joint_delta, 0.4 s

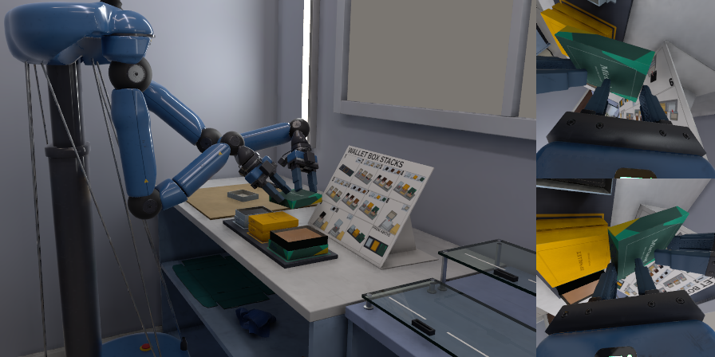R joints -16 -2 127 -23 -86 68, 523 -182 133, 67 -22 -71, 67 57 47, 33. L joints -22 43 62 35 -94 -39, 613 -140 135, -7 -60 -80, 92 28 -29, 52. Torso joints 637. Base. Camera 95 -1645 513, 25 95 -21, 97 -25 1

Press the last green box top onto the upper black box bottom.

R502499500503509502499 L498500496505499502499 B500497495
